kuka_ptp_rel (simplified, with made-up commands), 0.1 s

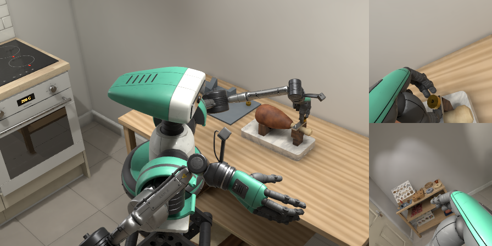R joints 89 123 -33 138 82 -66 119, 347 -399 534, 88 28 -38, 33 -94 8, 96, tips 15 -12 123, 21 106 124, 4 106 125, -13 107 122, -28 104 102. L joints 43 58 -25 94 28 -101 74, 521 486 156, 1 0 -100, -40 -92 0, 30, tips 16 -24 124, 24 -70 126, 6 -69 125, -10 -40 66, -22 -39 59. Torso joints 304. Base. Camera 213 -1267 1325, -10 82 -56, 100 7 -6

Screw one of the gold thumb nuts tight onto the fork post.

L: PTP_REL {A1 0.05, A2 -0.07, A3 -0.05, A4 -0.06, A5 -0.08, A6 -0.11, A7 0.16}
L: GRIP(30.7)
